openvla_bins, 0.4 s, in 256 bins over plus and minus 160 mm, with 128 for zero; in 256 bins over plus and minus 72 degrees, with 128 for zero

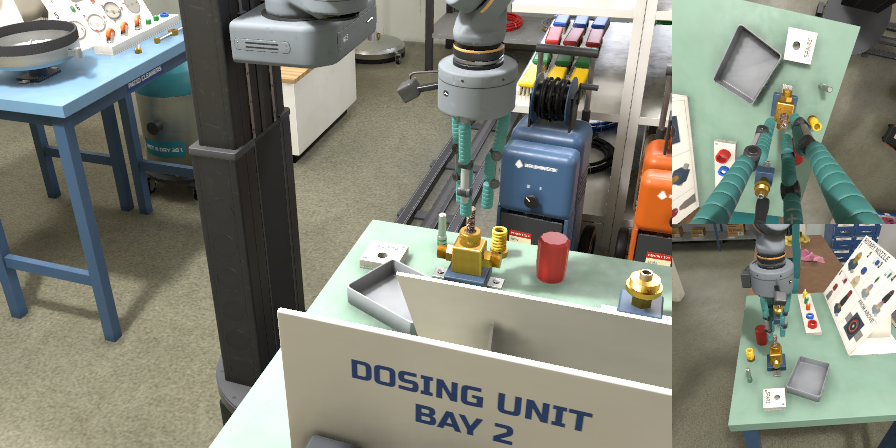R 190 -34 1084, 5 87 50, -51 -41 76, 28. Camera 654, -5 -87 -50

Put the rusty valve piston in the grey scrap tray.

129 144 137 128 128 128 56
